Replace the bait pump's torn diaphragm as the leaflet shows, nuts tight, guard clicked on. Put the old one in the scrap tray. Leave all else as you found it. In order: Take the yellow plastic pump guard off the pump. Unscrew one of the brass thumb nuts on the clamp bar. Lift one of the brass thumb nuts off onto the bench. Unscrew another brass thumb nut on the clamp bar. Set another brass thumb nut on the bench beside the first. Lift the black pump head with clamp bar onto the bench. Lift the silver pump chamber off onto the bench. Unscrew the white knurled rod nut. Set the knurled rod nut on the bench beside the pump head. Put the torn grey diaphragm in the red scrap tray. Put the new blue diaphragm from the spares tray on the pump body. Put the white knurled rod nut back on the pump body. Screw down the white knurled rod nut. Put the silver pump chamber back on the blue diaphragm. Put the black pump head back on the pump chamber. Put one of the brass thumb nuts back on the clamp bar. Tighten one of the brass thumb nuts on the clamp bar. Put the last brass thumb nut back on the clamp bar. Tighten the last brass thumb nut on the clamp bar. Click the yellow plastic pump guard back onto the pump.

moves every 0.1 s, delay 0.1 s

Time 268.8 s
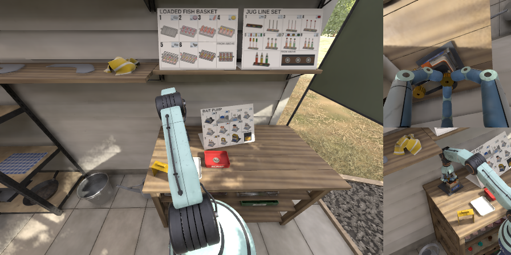C538 R470651443500600500442500581019t500482632i516508632m485509632e481562361 E410538

R500500500499556500500
R500500500500555500500
R500500500500555500500
R500500500500556500500
R500500500500555500500
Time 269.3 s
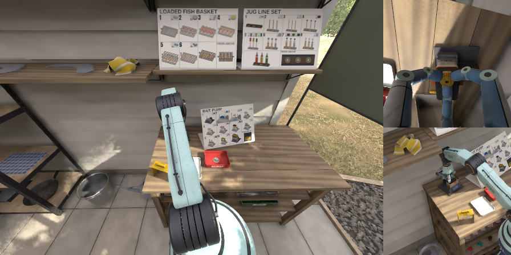C538 R470651443500600500541500591019t500482632i516508632m485509632e481562361 E410538

R500500500500555500500
R500500500500554500500
R500500500500555500500
R500500500499555500500
R500500500499556500500
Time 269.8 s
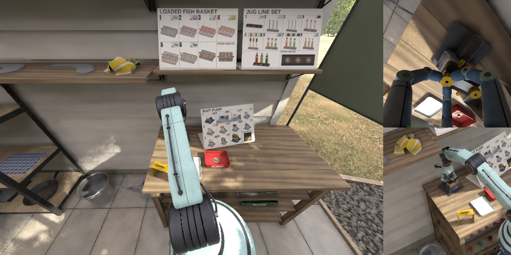C538 R470651443499600500599501512019t500482632i516508632m485509631e481561361 E410538

R500500501500556499500
R500500500500556499500t500504498i494497497m505495497
R500500500500557500500t500501499i498499499m502498499
R500500501500548500500t500499500i501500500m499500500
R500500501500510500500t500497500i503501500m498502500
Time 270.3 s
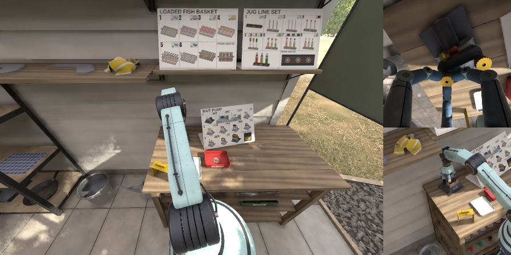C538 R470651443500600500559501420019t500482632i516508632m485509632e481561361 E410538

R499500500500468500500t500497500i503502500m497501500
R500501500500448500500
R500500500500444500500i501501500
R500500500500444500500t500499500i501501500m499501500
R500500500500444500500
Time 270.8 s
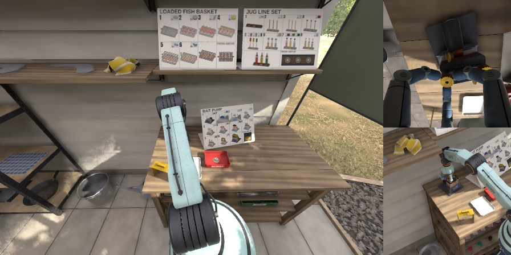C538 R470651443500600500589500454026t500478632i519510632m481510632e481562361 E410538

R500500500500444500500
R500500500500444500500i501501500
R500500500500445501500t500499501
R500500500500444501500i500501501
R500500500500444500500
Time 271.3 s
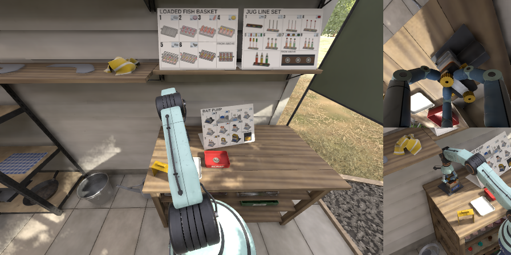C538 R469651443500600500584500554028t500478632i520511632m481511632e481562361 E410538

R500500500501444500500
R500500500500445500500
R500500500500444500500
R500501500500444500500
R500500500500444500500
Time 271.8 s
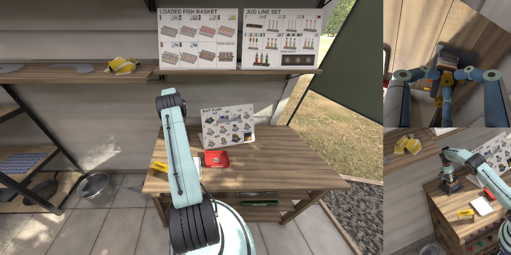C538 R470651443500600500496500600029t500477633i520512633m481511632e481562361 E410538

R500500500500445500500
R500500500500444501500
R500500500500445501500
R500500500500445500500
R500500500501445500500
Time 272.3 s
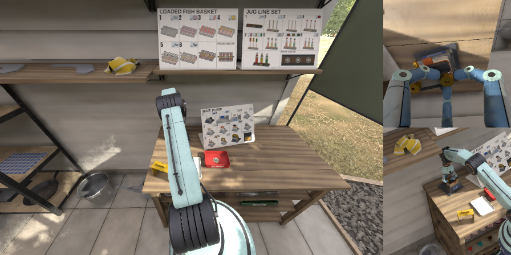C538 R470651443499600500411499546029t500477633i520512633m481511632e481562361 E410538

R500500500501444500500
R500500500500445500500
R500500500500445500500
R500500500500444500500
R500500500501444500500t500505500i495497500m504498501
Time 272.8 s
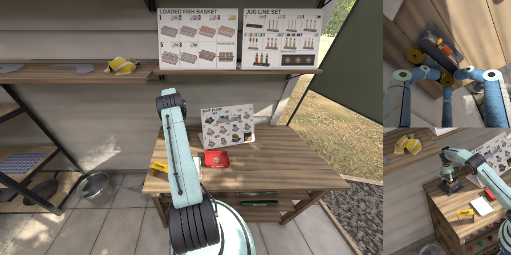C538 R470651443500600500415500447029t500477633i520512633m481511632e481562361 E410538

R500500500501444500500
R500500500500449500500t500505500m504498500
R500500500500468500500t500504500i500500499m505497500
R500500501500488500500t500500499i498496498m502499498
Rt500502497i494494495m505497496
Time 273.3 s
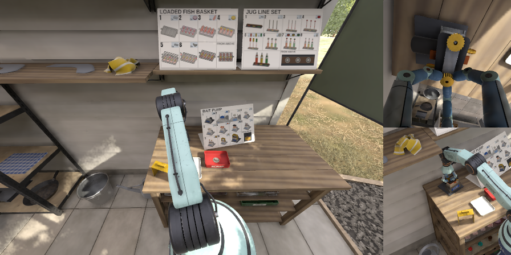C538 R470651443500600500489500401021t500482633i516512634m485509633e481562361 E410538

Rt500502497i492495495m506497495
R500500500500505500500t500503497i492495495m507496495
R500500500500524500500t500504498i492495495m508496495
R500500501500544500500i491494494m508495494
R500499501500554500500i492495495m507495495
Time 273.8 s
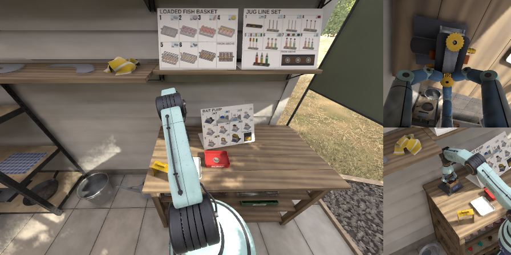C538 R470652443500600500477500403019t500482631i516509632m485509632e481562361 E410538

R500499500500556500500i491495495m508495495
R500500500500556500500
R501500500500555500500t500505497m508495495
R501499500499555500500
R500499500499555500500
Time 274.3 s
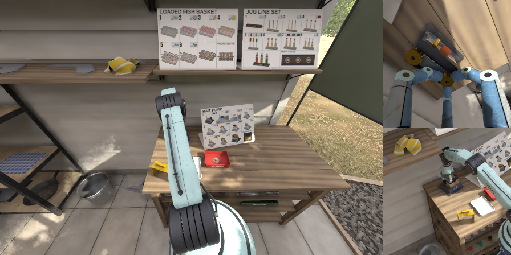C538 R470652443500600501404500470019t500482632i516509632m485509632e481562361 E410538

R500500500500556500500
R500499500500555500500
R500499500499555500500
R500500500499556500500
R500500500500555500500
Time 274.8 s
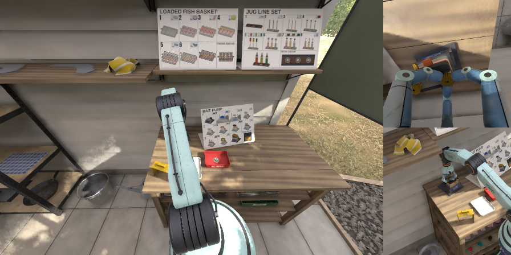C538 R470651443500600500427500568019t500482632i516509632m485509632e481562361 E410538

R500499500500555500500
R500499500500555500500
R500500500500556500500i490496494m507494495
R500499500500555500500
R500499500499556500500
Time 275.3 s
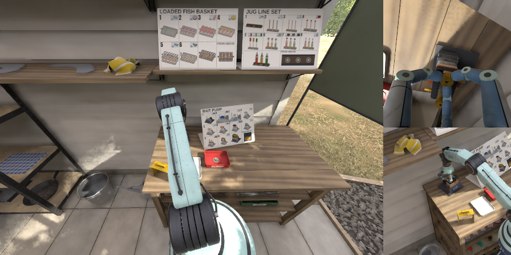C538 R470652443499600500520500598019t500482632i515509632m485508632e481562361 E410538

R500499500499556500500
R500499500500556499500
R500499500500555499500
R499499500500555500500
R499499500500555500500
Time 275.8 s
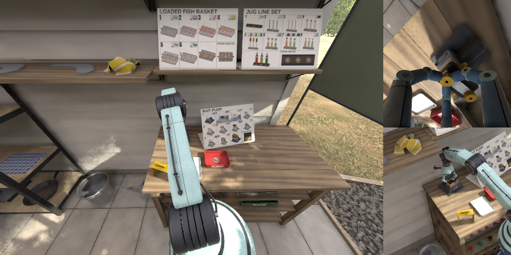C538 R470652443500600500595500531019t500482632i515509632m485508632e481562361 E410538

R500499500500555500500
R500499500500556500500
R500499500500556500500t500504498i494496496m507496496
R499499501500556500500t500501499i498499499m502499499
R499499501499548500500t500499500i501501500m499500500
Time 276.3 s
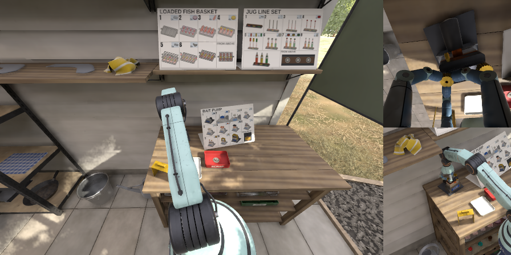C538 R470652443500600500575501433019t500482632i515509632m484508632e481562361 E410538

R500500501500509500500t500497500i502502500m497501500
R500500500500468500500t500496500i503502499m497501499
R500500499500448500500t500497500
R500501500500445500500
R500500500500444500500m499501500
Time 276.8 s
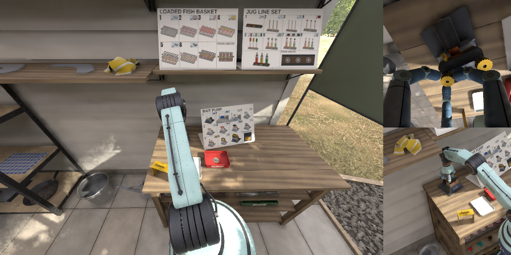C538 R470651443499600500577500437026t500478632i518511632m481510632e481562361 E410538

R500500500500444500500i501500500
R500500500501444500500
R500500500501445500500m500501500
R500500500500444500500
R500500500500444500500
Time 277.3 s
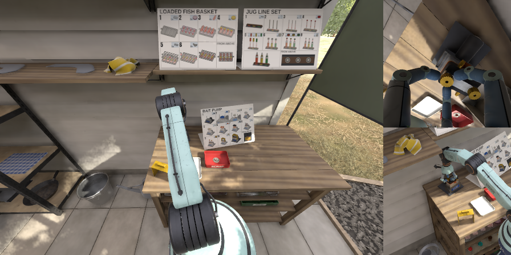C538 R470651443500600501594500535028t500478632i519512632m481511632e481562361 E410538

R500500500500444500500t500500501
R500500500500444500500
R500500500500445500500
R500500500500445500500
R500500500500445500500
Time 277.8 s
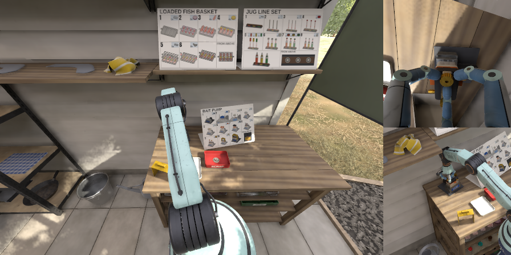C538 R469651443500600501516499599029t500478633i519512632m481511632e481562361 E410538

R500500500500445500500
R500500500500445500500
R500500500500444500500
R500500500500445500500
R500500500500445500500
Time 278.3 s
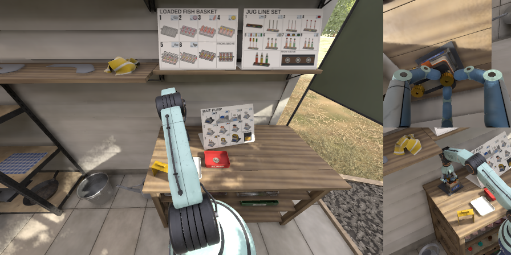C538 R469651443500600500423500564029t500478633i519511632m481511632e481562361 E410538

R500500500500445500500
R500500500500444500500
R500500500500445500500
R500500500500444500500
R500500500501445500500
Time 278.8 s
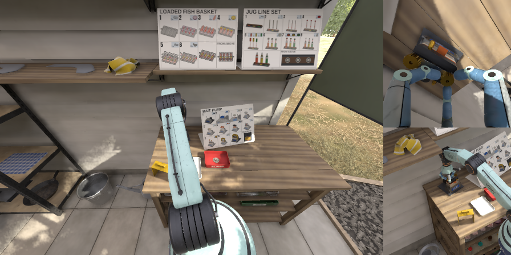C538 R470651443500600500406500465029t500478633i519511632m481511632e481562361 E410538

R500500500501445500500t500505500i496498500m504498500
R500500500500444500500
R500500500500448500500i496498500m504498500
R500500500500468500500t500504500i499499500m504497500
Rt500500499i498498499m502499499
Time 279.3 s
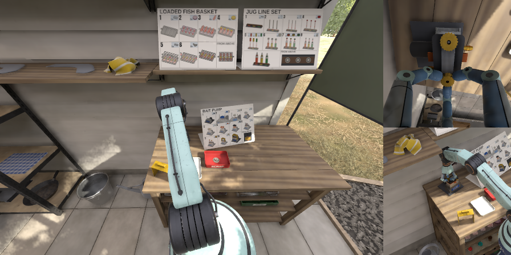C538 R470651443500600500480500402022t500482633i517510633m483510633e481562361 E410538

Rt500503497i495496496m506497496
Ri494495496m507497495
R500500500500504500500
R500500500500523500500i495497497
R500500500500543500500t500503498
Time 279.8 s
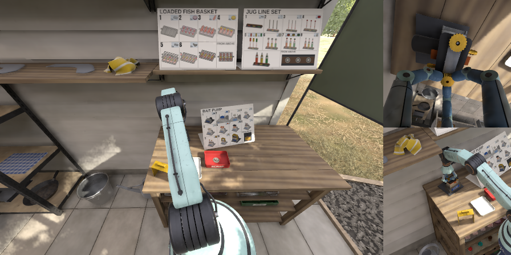C538 R470651443500600500488500401020t500482632i516509632m484509632e481562361 E410538

R500499500500553500500t500504498i494497497
R500499500500556500500i493497496m507496496
R500500500500556500500t500505497i492497495m507496495
R500500500500556500500i491497495
R500499500499556500500m507496495
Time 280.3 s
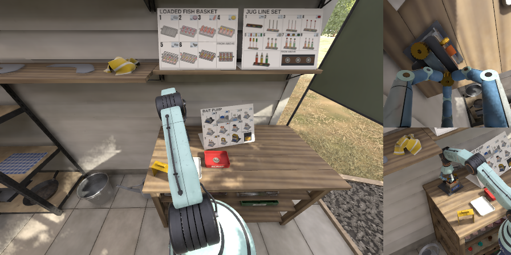C538 R469652443500600500413500451019t500482632i516508632m485509632e481562361 E410538

R500499500499554500500
R500499500500556500500
R500499500500556500500
R500499500500556500500
R500499500500555500500
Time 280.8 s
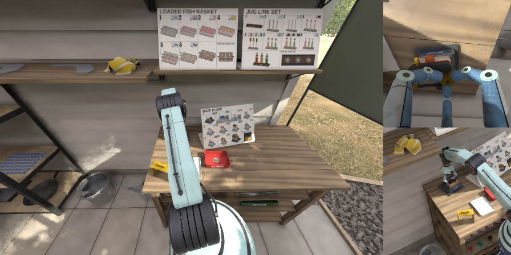C538 R470652443500600500414500551019t500482632i516508632m485509632e481562361 E410538

R500499500500555500500
R500499500499556500500
R499499500499556500500
R500499500500556500500
R500499500500554500500
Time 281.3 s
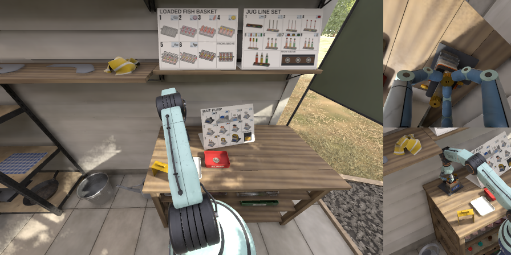C538 R470652443500600500501500600019t500482632i516508632m485508632e481562361 E410538

R500499501500556500500
R500499501500557500500
R500499500500556500500
R500499500499556500500
R500499501499556500500
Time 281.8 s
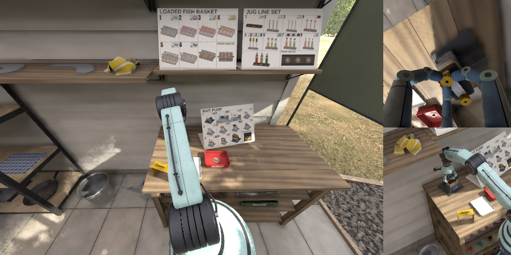C538 R470652443499600500586500550019t500482632i515508632m485508632e481562361 E410538

R500499501500556499500
R500499500500556499500
R500499500500556500500
R500499500500556500500t500504498i494498497m506497497
R500499500500556500500t500501499i498499499m502499499
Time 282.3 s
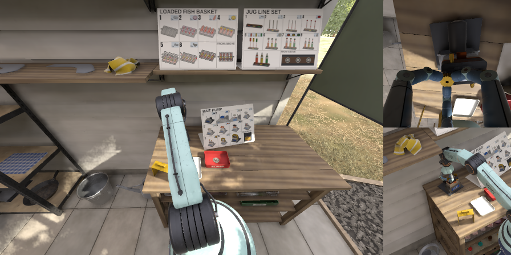C538 R470652443500600500587500450019t500482632i515509632m484508632e481562361 E410538

R500499500499548500500t500499500i501500500m499500500
R500499500499509500500t500497500i502501500m497501500
R500500500500468500500t500496500i502502500m497501500
R500500500501448500500m498501499
R500500500500444500500
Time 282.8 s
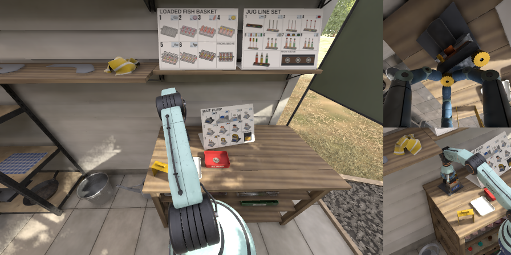C538 R469651443500600500562500422024t500480632i517510632m482509632e481562361 E410538

R500500500500444500500i501501500m499501500
R500501500500445500500i501501500
R500500500500445500500
R500500500500444501500i501500500
R500500500500445501500
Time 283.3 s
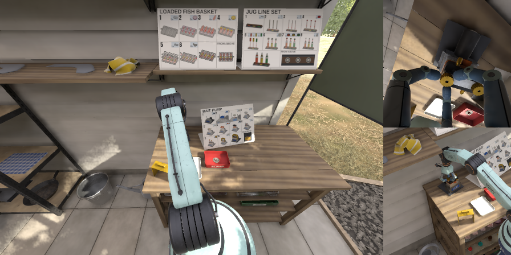C538 R470651443500600500599500516028t500478632i519511632m480511632e481562361 E410538

R500500500500445500500
R500500500501445500500
R500500500501445500500
R500500500500444500500
R500500500500444500500
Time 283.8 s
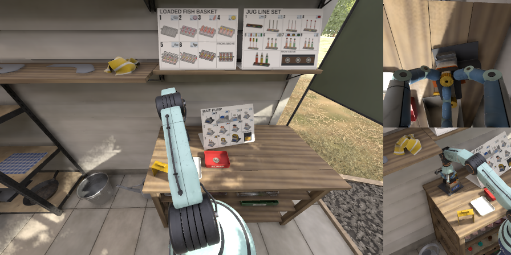C538 R470651443500600501537499593028t500478632i519511632m480511632e481562361 E410538

R500500500500444500500
R500500500500444500500
R500500500500446500500
R500500500500444500500
R500500500500443500500
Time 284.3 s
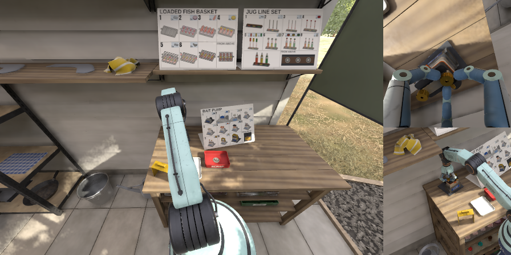C538 R469651444500600500439500579028t500478632i519511632m480511632e481562361 E410538

R500500500500445500500
R500500500500445500500
R500500500500445500500
R500500500500445500500
R500500500500444500500
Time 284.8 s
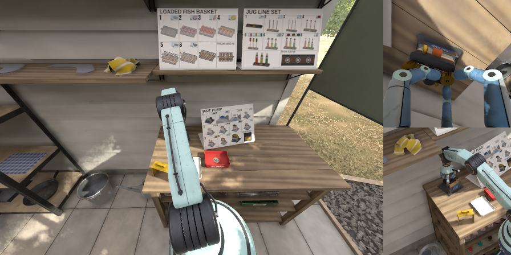C538 R470651443500600500401500486028t500478632i519511632m480511632e481562361 E410538

R500500500501444500500
R500500500501445501500t500505500i496498500m504498500
R500500500500445500500
R500500500500448500500i496498500
R500500500500468500500t500503500i498499500m504498500
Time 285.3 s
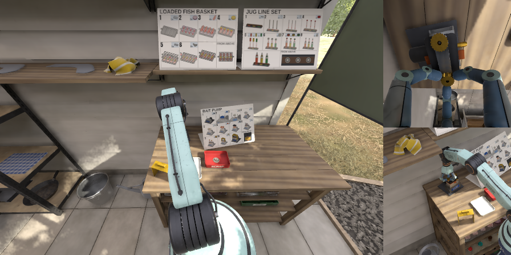C538 R470651444500600500463500407023t500481632i517510632m483509632e481562361 E410538

Rt500500499i498498499m502500499
Rt500502498i495496496m505498497
Rt500503497i494495495m506497495
R500500500500503500500t500504497i493495495m507497495
R500500500500521500500t500505497i493495495m508497495
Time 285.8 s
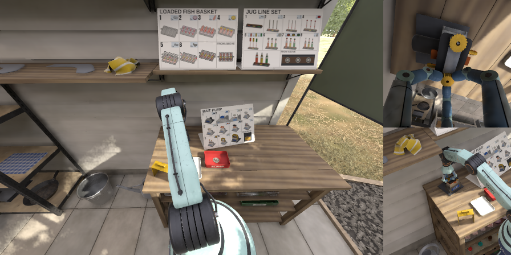C538 R470651443500600500490500400020t500482632i516510632m484508632e481562361 E410538

R500499500500541500500
R500499500500550500500i492495495m508495496
R500499500500552500500t500506497i490495494m509494495
R500499500500550500500i489495493m510493493
R500499500500551500500t500507496i488495493
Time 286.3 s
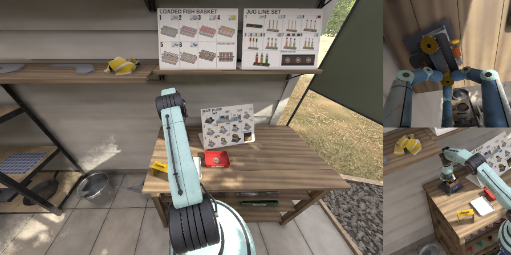C538 R470652443500600500429500430019t500483631i516508632m485509632e481562361 E410538

R500499500499551500500
R500499500499552500500
R500499500500551500500
R500499500500551500500
R500499500500551500500
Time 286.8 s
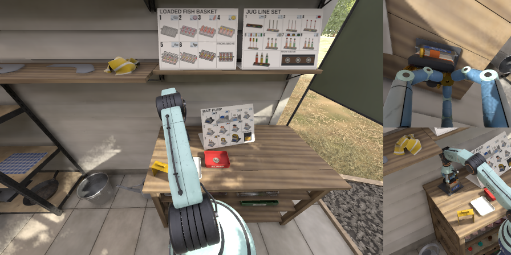C538 R470652443500600500402500519019t500483631i516508632m485508631e481562361 E410538

R500499500500551500500
R500499500499551500500
R500499500499548500500
R500499500500530500500
hold
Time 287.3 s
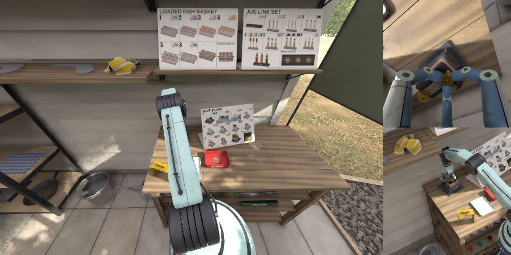C538 R470652443500600500458500591019t500482631i516508632m485508631e481562361 E410538

hold
hold
hold
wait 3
R500498500500522500500m509493493
R500498500500544500500
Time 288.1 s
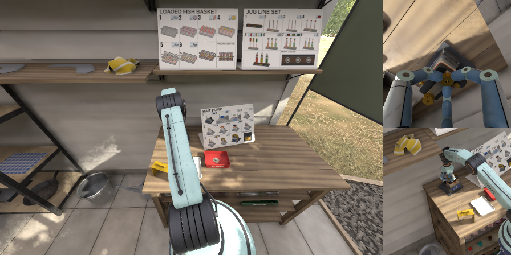C538 R470652443500600500466500594019t500482631i516508632m485508632e481562361 E410538

R500498500500552500500
R500498500500549500500
R500498500500530500500
R500498500500511500500
hold
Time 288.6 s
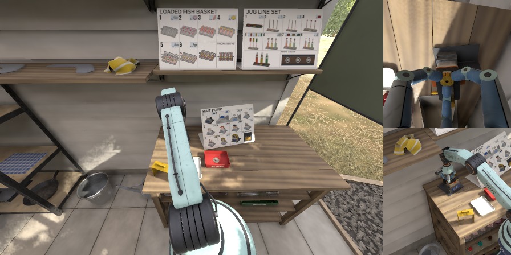C538 R470652443500600500541500591019t500482632i515508632m485508632e481562361 E410538

hold
R500499500500500500500
hold
R500498500500512500500
R500498500500533500500
R500499500499547500500
R500499500499552500500
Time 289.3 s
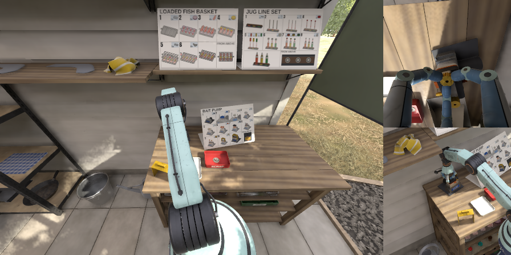C538 R470652443500600500562500579019t500482632i515508632m485508632e481562361 E410538

R500498500500541500500
R500498500500521500500
R500499500500505500500
Ri488497493m509492493
hold
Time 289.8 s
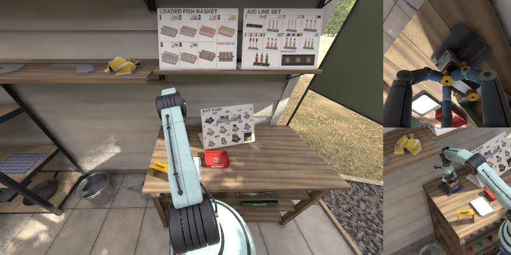C538 R470652443499600500594500534019t500482632i516507632m485508632e481562361 E410538

R500499501500512500500
R500499501500533500500
R500499500500547500500
R500499500500552500500i487499492m509490492
R500499500499541500500t500506496i489500494m507491494
